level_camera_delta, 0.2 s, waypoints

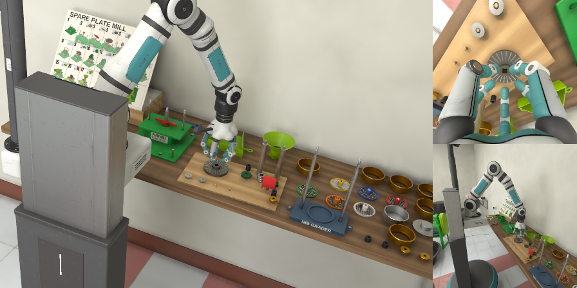R 145 1050 1589, 0 100 0, 43 0 90, 40, tips 0 -28 147, 26 -8 146, 16 22 146, -16 22 147, -26 -8 146. Base. Camera 1119, 7 53 84, 99 -13 0

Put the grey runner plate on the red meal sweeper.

R500525500500500500501t500500500i500500500m500500500r500500500l500500500
